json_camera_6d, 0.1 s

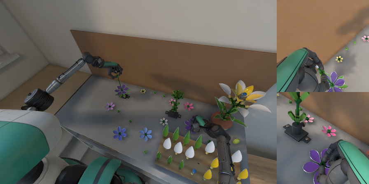R 334 213 771, -21 57 79, 20 -77 61, 3, tips 18 33 107, 18 60 108, 6 44 74, -10 40 66, -22 39 60. L -134 -101 826, 32 76 56, -69 59 -41, 3, tips 18 -33 107, 19 -58 108, 6 -45 65, -10 -42 58, -22 -41 53. Base. Camera 761, -10 -64 -76
{"right": {"position": [0.334, 0.213, 0.771], "rotation": [-0.957, -0.288, -0.043, 0.203, -0.769, 0.606], "gripper": 0.003, "thumb": [0.018, 0.033, 0.107], "index": [0.018, 0.060, 0.108], "middle": [0.006, 0.044, 0.074], "ring": [-0.010, 0.040, 0.066], "little": [-0.022, 0.039, 0.060]}, "left": {"position": [-0.134, -0.101, 0.826], "rotation": [0.651, 0.259, -0.714, -0.691, 0.592, -0.415], "gripper": 0.003, "thumb": [0.018, -0.033, 0.107], "index": [0.019, -0.058, 0.108], "middle": [0.006, -0.045, 0.065], "ring": [-0.010, -0.042, 0.058], "little": [-0.022, -0.041, 0.053]}, "base": [0.000, 0.000, 0.000]}

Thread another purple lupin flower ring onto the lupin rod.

{"right": {"position": [0.334, 0.213, 0.770], "rotation": [-0.957, -0.286, -0.048, 0.200, -0.770, 0.606], "gripper": 0.002, "thumb": [0.018, 0.033, 0.106], "index": [0.018, 0.056, 0.108], "middle": [0.006, 0.044, 0.074], "ring": [-0.010, 0.040, 0.066], "little": [-0.021, 0.039, 0.059]}, "left": {"position": [-0.130, -0.071, 0.862], "rotation": [0.650, 0.257, -0.715, -0.690, 0.593, -0.415], "gripper": 0.000, "thumb": [0.018, -0.035, 0.105], "index": [0.019, -0.054, 0.106], "middle": [0.006, -0.045, 0.065], "ring": [-0.010, -0.042, 0.058], "little": [-0.021, -0.041, 0.053]}, "base": [0.000, 0.000, 0.000]}
